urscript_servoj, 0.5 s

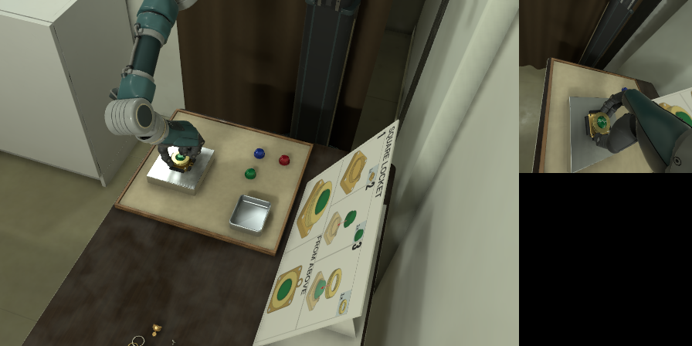R joints 62 14 -81 30 99 -96 -139, 548 -124 59, 0 -1 -100, -89 45 0, 39, tips 14 20 124, 24 74 126, 6 73 126, -10 43 56, -22 42 51. Torso joints 774. Base. Camera 1157 338 901, -59 -25 -77, -44 90 4
servoj([1.0881, 0.2360, -1.4148, 0.5265, 1.7207, -1.6697, -2.4215])
rq_move(151)
set_thumb([0.014, 0.020, 0.124])
set_index([0.024, 0.074, 0.126])
set_middle([0.006, 0.073, 0.126])
set_ring([-0.010, 0.043, 0.056])
set_little([-0.022, 0.042, 0.051])
set_torso([0.774])
set_base([0.000, 0.000, 0.0000])

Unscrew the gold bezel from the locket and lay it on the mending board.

servoj([1.0099, 0.4814, -1.3407, 0.8775, 1.8532, -1.3571, -1.8492])
rq_move(120)
set_thumb([0.015, 0.014, 0.124])
set_index([0.024, 0.080, 0.126])
set_middle([0.006, 0.080, 0.125])
set_ring([-0.010, 0.041, 0.061])
set_little([-0.021, 0.040, 0.057])
set_base([0.000, 0.000, 0.0001])
